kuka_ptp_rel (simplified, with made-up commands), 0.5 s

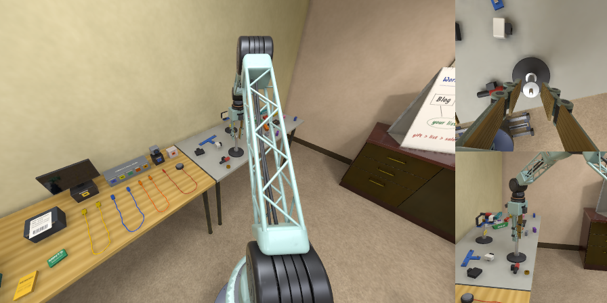R joints 41 53 74 0 53 160, 744 -624 164, 0 0 -100, -37 -93 0, 46. Torso joints 149. Camera 43 150 812, 57 -55 -61, -69 -72 0

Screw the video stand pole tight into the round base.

PTP_REL {A1 -0.03, A2 -0.01, A3 0.01, A4 -0.11, A5 -0.01, A6 -43.24}
